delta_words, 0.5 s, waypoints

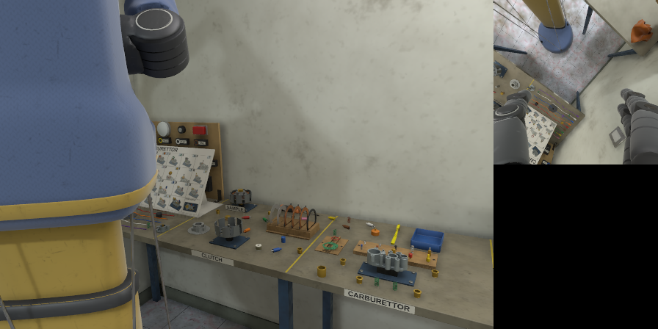R -821 -28 1264, 0 100 0, -100 0 -7, 152, tips 0 -92 177, 15 90 178, -15 90 178. Base. Camera 632, -1 22 97, 100 4 0

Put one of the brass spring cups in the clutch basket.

R right 181 down 45 away 32 tipnear 2 cw 7 tipleft 1i500500500m500500500
